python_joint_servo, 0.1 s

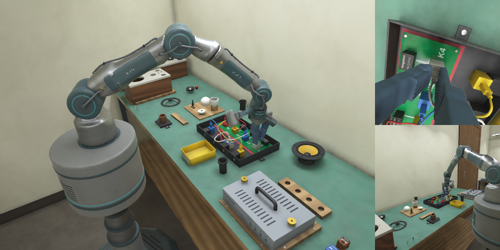R joints 45 59 75 7 47 -118, 512 -448 53, 5 8 -100, -93 37 -1, 10. Torso joints 253. Base. Camera -428 -949 784, 62 60 -51, 65 -75 -10
arm.servo_j([0.782, 1.034, 1.309, 0.120, 0.829, -2.061])
arm.gripper.move(0.010)
torso.move(0.253)
base.move(0.000, 0.000, 0.000)

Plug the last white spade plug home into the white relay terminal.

arm.servo_j([0.784, 1.066, 1.301, 0.136, 0.810, -2.076])
arm.gripper.move(0.000)
torso.move(0.252)
base.move(0.000, 0.000, 0.001)
